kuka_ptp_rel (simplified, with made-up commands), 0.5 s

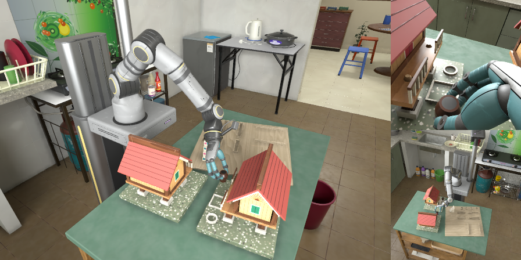R joints 18 42 29 109 85 -58 3, 551 -70 81, 57 -5 -82, -9 -100 0, 24, tips 14 20 105, 18 58 106, 3 57 105. Torso joints 582. Base. Camera 813 -649 641, -46 72 -52, 84 54 -1

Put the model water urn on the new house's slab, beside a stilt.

PTP_REL {A1 6.61, A2 7.36, A3 -3.52, A4 -14.25, A5 2.68, A6 2.38, A7 -8.28}
GRIP(9.5)
